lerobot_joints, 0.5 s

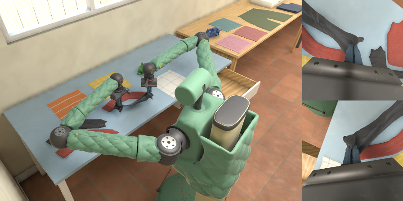R joints 117 51 -105 136 -74 83 -48, 521 -155 906, 0 0 -100, 78 63 0, 3. L joints 98 39 -86 122 100 -94 88, 608 62 905, 0 0 -100, -7 100 0, 3. Torso joints 461. Base. Camera -353 895 2031, 48 -58 -66, -78 -63 -1
{"right_j1.pos": 117.0, "right_j2.pos": 51.0, "right_j3.pos": -104.6, "right_j4.pos": 135.6, "right_j5.pos": -73.9, "right_j6.pos": 82.9, "right_j7.pos": -47.6, "right_grip.pos": 3, "left_j1.pos": 98.2, "left_j2.pos": 39.1, "left_j3.pos": -86.2, "left_j4.pos": 122.3, "left_j5.pos": 99.8, "left_j6.pos": -93.8, "left_j7.pos": 87.8, "left_grip.pos": 3, "t1.pos": 461.1, "forward.pos": 0.0, "left.pos": 0.0, "turn_left.pos": 0.0}

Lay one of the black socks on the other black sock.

{"right_j1.pos": 118.4, "right_j2.pos": 42.5, "right_j3.pos": -101.3, "right_j4.pos": 128.3, "right_j5.pos": -68.9, "right_j6.pos": 84.0, "right_j7.pos": -46.5, "right_grip.pos": 0, "left_j1.pos": 100.9, "left_j2.pos": 44.8, "left_j3.pos": -84.6, "left_j4.pos": 118.8, "left_j5.pos": 102.9, "left_j6.pos": -97.4, "left_j7.pos": 79.3, "left_grip.pos": 0, "t1.pos": 460.2, "forward.pos": 0.0, "left.pos": -0.1, "turn_left.pos": 0.0}
